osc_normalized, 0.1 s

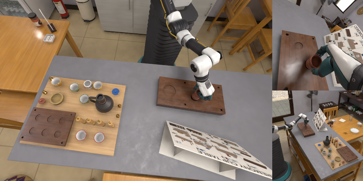R 714 -102 115, 0 0 -100, 86 51 0, 48, tips 14 14 124, 24 78 125, 6 76 125, -10 43 56, -22 41 51. Base. Camera 896 -554 791, -39 12 -91, 24 97 3

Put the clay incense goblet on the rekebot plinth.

[0.004, -0.005, -0.012, 0.000, 0.000, 0.000, 0.32, 0.000, 0.000, 0.000, 0.000, 0.000, 0.000, 0.000, 0.000, 0.000, 0.000, 0.000, 0.000, 0.000, 0.000, 0.000, 0.000, 0.000, 0.000]
